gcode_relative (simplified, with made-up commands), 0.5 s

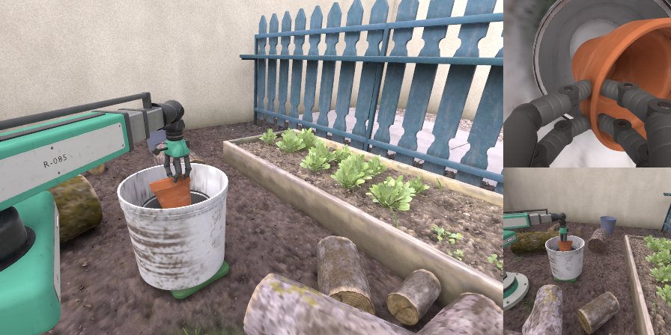R 508 402 426, 0 0 -100, -24 97 0, 2, tips 19 -2 146, 18 17 147, -18 15 147, -18 -4 145. Camera 222 -512 849, 51 77 -38, 84 -55 1

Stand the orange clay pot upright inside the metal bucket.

G91 G1 X0.2 Y0.7 Z-50.0 A0.0 B0.0 C0.0 S0.0
